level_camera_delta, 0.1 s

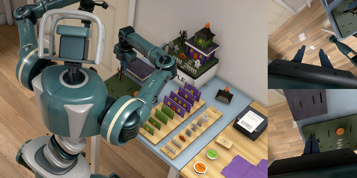R 61 1237 1372, 0 100 0, 72 0 -69, 3. L -128 1122 1506, 0 100 -1, -1 -1 -100, 48. Base. Camera 1320, 6 71 70, 100 -9 0

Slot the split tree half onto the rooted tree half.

R500514500500500500497 L500500500 B500500500
